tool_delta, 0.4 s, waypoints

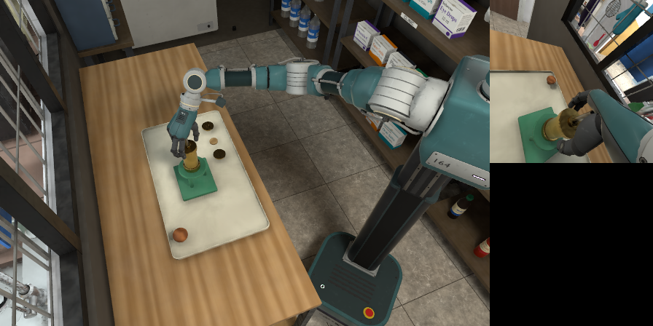R -193 874 714, 1 100 1, -50 1 -86, 66, tips 15 7 125, 24 87 125, 6 88 125, -10 40 66, -21 39 60. Base. Camera 1861, -1 81 59, 100 1 0

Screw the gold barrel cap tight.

R500500500499500447491t500506500i499493500m500494500r500500500l500500500 B500500500
